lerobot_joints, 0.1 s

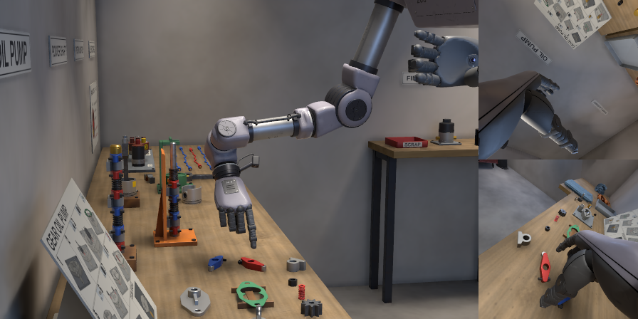R joints 12 9 73 42 -88 -87, 412 -253 71, -11 -6 -99, 10 99 -7, 63, tips 15 -7 124, 25 99 126, 5 43 74, -11 40 66, -27 38 59. L joints -50 15 138 -90 -35 3, 294 366 472, 49 86 12, -87 49 6, 96, tips 15 12 123, 26 -105 124, 5 -106 125, -16 -106 122, -40 -102 103. Torso joints 689. Base. Camera 912 1210 504, -31 -94 -16, -95 32 0
{"right_j1.pos": 11.7, "right_j2.pos": 8.9, "right_j3.pos": 72.6, "right_j4.pos": 42.2, "right_j5.pos": -88.3, "right_j6.pos": -87.1, "right_grip.pos": 65, "right_thumb_x.pos": 15.0, "right_thumb_y.pos": -6.6, "right_thumb_z.pos": 124.5, "right_index_x.pos": 25.3, "right_index_y.pos": 98.9, "right_index_z.pos": 125.7, "right_middle_x.pos": 5.0, "right_middle_y.pos": 43.1, "right_middle_z.pos": 73.7, "right_ring_x.pos": -11.3, "right_ring_y.pos": 40.5, "right_ring_z.pos": 65.7, "right_little_x.pos": -27.1, "right_little_y.pos": 37.8, "right_little_z.pos": 59.4, "left_j1.pos": -50.1, "left_j2.pos": 15.0, "left_j3.pos": 138.1, "left_j4.pos": -90.5, "left_j5.pos": -35.2, "left_j6.pos": 2.8, "left_grip.pos": 100, "left_thumb_x.pos": 15.0, "left_thumb_y.pos": 12.0, "left_thumb_z.pos": 123.1, "left_index_x.pos": 25.9, "left_index_y.pos": -105.4, "left_index_z.pos": 124.4, "left_middle_x.pos": 5.0, "left_middle_y.pos": -106.2, "left_middle_z.pos": 125.3, "left_ring_x.pos": -16.1, "left_ring_y.pos": -106.4, "left_ring_z.pos": 121.7, "left_little_x.pos": -39.7, "left_little_y.pos": -102.0, "left_little_z.pos": 103.2, "t1.pos": 688.7, "forward.pos": 0.0, "left.pos": 0.0, "turn_left.pos": 0.0}

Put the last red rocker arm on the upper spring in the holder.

{"right_j1.pos": 15.9, "right_j2.pos": 6.5, "right_j3.pos": 65.2, "right_j4.pos": 39.9, "right_j5.pos": -93.1, "right_j6.pos": -100.3, "right_grip.pos": 65, "right_thumb_x.pos": 15.1, "right_thumb_y.pos": -6.5, "right_thumb_z.pos": 124.5, "right_index_x.pos": 25.5, "right_index_y.pos": 98.8, "right_index_z.pos": 125.7, "right_middle_x.pos": 5.0, "right_middle_y.pos": 43.2, "right_middle_z.pos": 73.8, "right_ring_x.pos": -11.5, "right_ring_y.pos": 40.6, "right_ring_z.pos": 65.7, "right_little_x.pos": -27.3, "right_little_y.pos": 37.7, "right_little_z.pos": 59.4, "left_j1.pos": -50.1, "left_j2.pos": 15.1, "left_j3.pos": 138.1, "left_j4.pos": -90.4, "left_j5.pos": -35.2, "left_j6.pos": 2.7, "left_grip.pos": 100, "left_thumb_x.pos": 15.0, "left_thumb_y.pos": 12.0, "left_thumb_z.pos": 123.1, "left_index_x.pos": 25.9, "left_index_y.pos": -105.4, "left_index_z.pos": 124.4, "left_middle_x.pos": 5.0, "left_middle_y.pos": -106.2, "left_middle_z.pos": 125.3, "left_ring_x.pos": -16.1, "left_ring_y.pos": -106.4, "left_ring_z.pos": 121.7, "left_little_x.pos": -39.7, "left_little_y.pos": -102.0, "left_little_z.pos": 103.2, "t1.pos": 688.7, "forward.pos": 0.0, "left.pos": 0.0, "turn_left.pos": 0.0}
